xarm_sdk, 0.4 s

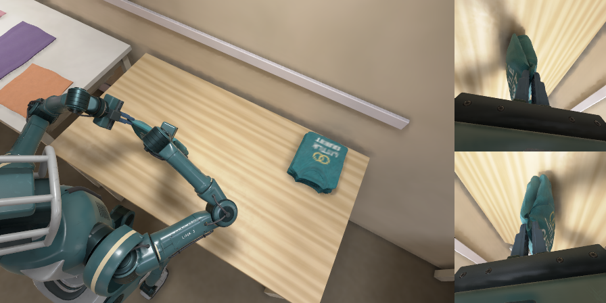R 449 -86 1026, 42 28 -86, -90 -1 -44, 8. L 447 90 1025, 43 -29 -86, 90 1 44, 6. Base. Camera 129 -481 1844, 42 20 -89, 49 -87 3
right.set_servo_cartesian([449.4, -86.4, 1025.9, -153.0, 14.2, -82.1])
right.set_gripper_position(62)
left.set_servo_cartesian([446.6, 89.7, 1024.7, 152.5, 15.4, 82.9])
left.set_gripper_position(50)
base.move(0.0, 0.0, 0.0)

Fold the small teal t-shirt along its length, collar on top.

right.set_servo_cartesian([451.5, -86.6, 1061.0, -150.4, 15.0, -80.9])
right.set_gripper_position(52)
left.set_servo_cartesian([446.7, 90.1, 1059.6, 149.7, 15.9, 81.4])
left.set_gripper_position(43)
base.move(0.0, -0.1, 0.0)
